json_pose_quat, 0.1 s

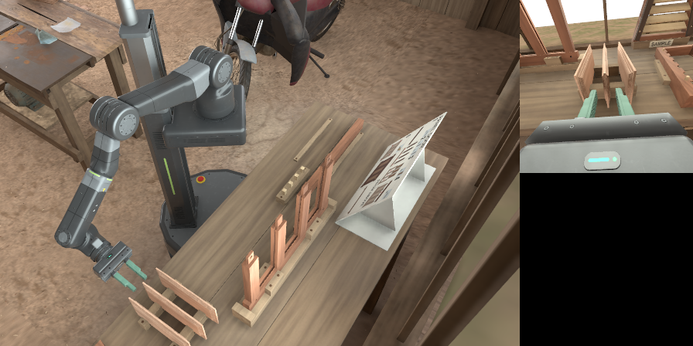R -159 -662 858, 77 -58 -28, -60 -80 0, 34. Base. Camera 193 -1267 2072, 1 63 -77, 100 -4 -1
{"arm": {"position": [-0.159, -0.662, 0.858], "rotation": [0.192, 0.758, -0.252, 0.570], "gripper": 0.034}, "base": [0.000, 0.000, 0.000]}

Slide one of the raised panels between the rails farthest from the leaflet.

{"arm": {"position": [-0.131, -0.683, 0.847], "rotation": [0.193, 0.758, -0.252, 0.570], "gripper": 0.030}}
